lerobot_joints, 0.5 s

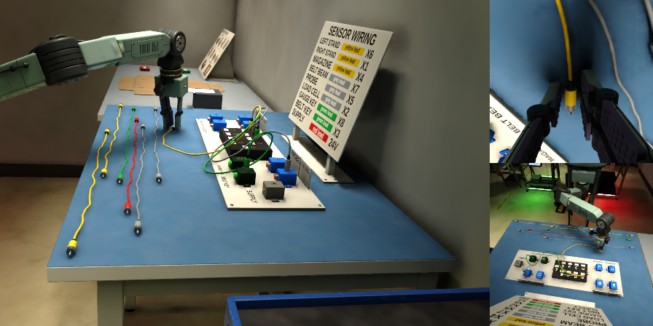R joints 28 114 -91 79 -65 84 173, 801 176 27, 8 15 -99, -86 51 1, 19. Torso joints 518. Base. Camera 715 -1257 397, 21 92 -32, 98 -19 9
{"j1.pos": 27.9, "j2.pos": 113.9, "j3.pos": -90.8, "j4.pos": 79.2, "j5.pos": -64.8, "j6.pos": 83.9, "j7.pos": 172.6, "grip.pos": 16, "t1.pos": 518.5, "forward.pos": 0.0, "left.pos": 0.0, "turn_left.pos": 0.0}

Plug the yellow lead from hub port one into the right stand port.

{"j1.pos": 28.1, "j2.pos": 113.8, "j3.pos": -91.5, "j4.pos": 79.8, "j5.pos": -64.7, "j6.pos": 82.9, "j7.pos": 172.7, "grip.pos": 0, "t1.pos": 519.0, "forward.pos": 0.2, "left.pos": -0.2, "turn_left.pos": 0.0}
